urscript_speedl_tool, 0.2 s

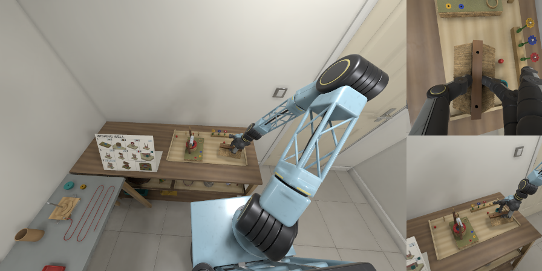R 223 876 611, -33 92 21, 25 -12 96, 15, tips 0 -15 176, 30 107 171, 0 24 179, -30 104 173. Camera 997, 0 77 64, 100 0 0

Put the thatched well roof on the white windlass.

speedl(in_tool([0.156, -0.047, -0.042, -0.27, -0.09, 0.67]), a=5)
rq_move(254)
set_thumb([0.000, 0.024, -0.015])
set_index([0.000, 0.000, 0.000])
set_middle([0.000, -0.032, -0.025])
set_ring([0.000, 0.000, 0.000])
